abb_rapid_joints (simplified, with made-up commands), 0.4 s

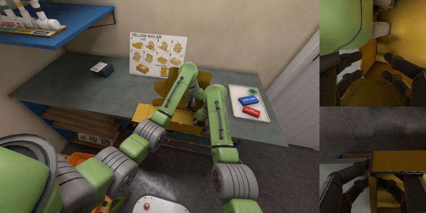R joints -11 -5 79 33 51 -137 -29, 533 -112 831, 0 -2 -100, -3 100 -2, 3, tips 19 -7 145, 18 12 143, -18 12 143, -18 -7 146. L joints -19 35 25 58 70 -134 -12, 613 -77 893, 6 -37 -93, -1 93 -37, 36, tips 18 26 146, 18 -26 147, -18 -26 147, -18 26 147. Torso joints 620. Base. Head 14 50. Camera 108 18 1462, 62 15 -77, 24 -97 0
T_ROB_R: MoveAbsJ [-11.3,-4.8,79.0,33.2,50.7,-137.1,-29.2], v10, fine, tool0;
T_ROB_R: g_MoveTo 2.8;
T_ROB_R: Set_thumb [18.6,-6.8,145.3];
T_ROB_R: Set_index [18.4,12.0,143.3];
T_ROB_R: Set_middle [-18.4,12.0,142.9];
T_ROB_R: Set_ring [-18.4,-6.5,146.1];
T_ROB_L: MoveAbsJ [-19.3,34.8,25.5,57.6,69.8,-133.9,-12.3], v10, fine, tool0;
T_ROB_L: g_MoveTo 36.2;
T_ROB_L: Set_thumb [18.3,26.2,146.5];
T_ROB_L: Set_index [18.4,-26.0,147.1];
T_ROB_L: Set_middle [-18.4,-26.0,146.6];
T_ROB_L: Set_ring [-18.4,25.7,146.6];
Set_torso [619.9];
Set_base [0.0,0.0,0.0];
Set_head [13.9,49.9];

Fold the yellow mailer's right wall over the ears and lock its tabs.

T_ROB_R: MoveAbsJ [-11.1,-4.5,78.6,32.9,50.9,-136.9,-29.4], v10, fine, tool0;
T_ROB_R: g_MoveTo 0.0;
T_ROB_R: Set_thumb [18.6,10.4,136.1];
T_ROB_R: Set_index [18.4,-17.8,124.4];
T_ROB_R: Set_middle [-18.4,-18.0,124.0];
T_ROB_R: Set_ring [-18.4,22.4,129.2];
T_ROB_L: MoveAbsJ [-19.4,34.6,24.6,57.8,68.8,-132.5,-13.4], v20, fine, tool0;
T_ROB_L: Set_thumb [18.3,26.5,146.5];
T_ROB_L: Set_index [18.4,-26.5,147.2];
T_ROB_L: Set_middle [-18.4,-25.5,146.8];
T_ROB_L: Set_ring [-18.4,25.3,146.8];
Set_base [0.0,-0.1,0.0];
Set_head [13.8,49.8];
